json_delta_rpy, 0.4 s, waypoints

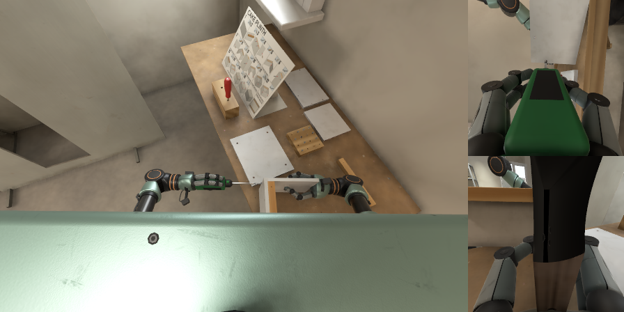R 322 -199 80, 1 100 0, 100 -1 8, 5, tips 0 -11 144, 12 13 146, -12 11 146. L 321 53 101, -3 -100 0, 0 0 -100, 35, tips 0 26 145, 12 -26 146, -12 -26 146. Base. Camera 113 0 786, 42 0 -91, 1 -100 0

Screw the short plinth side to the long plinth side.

{"right": {"position": {"x": -2.1, "y": 0.2, "z": -3.1}, "rotation": {"roll": -0.1, "pitch": 0.5, "yaw": -0.1}, "grip": 0.00, "thumb": {"thumb_x": 0.0, "thumb_y": 31.5, "thumb_z": -21.3}, "index": {"index_x": 0.0, "index_y": -27.7, "index_z": -14.8}, "middle": {"middle_x": 0.0, "middle_y": -26.0, "middle_z": -15.0}}, "left": {"position": {"x": 0.5, "y": -9.1, "z": 0.1}, "rotation": {"roll": 0.4, "pitch": -0.1, "yaw": 0.0}, "grip": 0.16, "thumb": {"thumb_x": 0.0, "thumb_y": -42.1, "thumb_z": -23.1}, "index": {"index_x": 0.0, "index_y": 29.9, "index_z": -11.9}, "middle": {"middle_x": 0.0, "middle_y": 37.9, "middle_z": -19.9}}, "base": {"forward": 0.1, "left": 0.0, "turn_left": 0.0}}
